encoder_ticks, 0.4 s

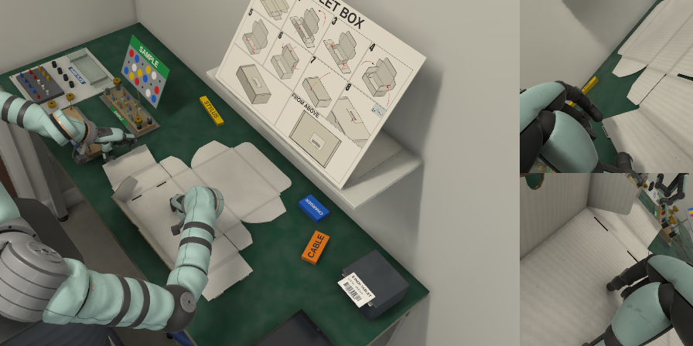R joints 41 24 -48 77 88 -69 -28, 448 -22 12, 0 1 -100, 8 100 1, 54, tips 10 -7 104, 12 82 106, 5 37 54. L joints 19 59 -48 120 18 -61 85, 428 228 62, 23 -5 -97, -96 13 -24, 28, tips 18 -12 90, 13 -68 91, 5 -36 62. Torso joints 298. Base. Camera 11 -763 1216, 45 47 -76, 77 -63 6
2517,2317,1505,2928,3054,1263,1730,54,10,-7,104,12,82,106,5,37,54,2264,2716,1498,3409,2258,1359,3011,28,18,-12,90,13,-68,91,5,-36,62,298,0,0,2048

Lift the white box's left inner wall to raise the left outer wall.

2514,2308,1502,2906,3050,1269,1714,39,13,-2,105,13,80,107,5,37,57,2260,2771,1486,3286,2342,1609,3004,28,13,-11,90,13,-68,91,5,-36,62,297,0,0,2048
